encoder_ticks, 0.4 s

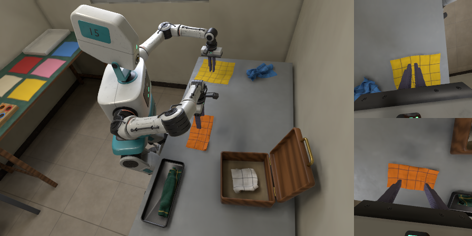R joints 120 24 -117 109 113 -70 92, 399 -81 117, 0 0 -100, -30 -95 0, 80. L joints 100 53 -100 82 96 -89 -86, 522 352 107, 0 -1 -100, -91 41 0, 10. Torso joints 311. Base. Camera 380 -800 1052, -9 63 -77, 99 -3 -15
3414,2319,719,3290,3333,1256,3094,80,3186,2655,915,2984,3144,1034,1072,10,311,0,0,2048

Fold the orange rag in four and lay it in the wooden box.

3395,2313,709,3295,3310,1275,3106,80,3186,2653,914,2982,3144,1034,1073,10,311,0,0,2048
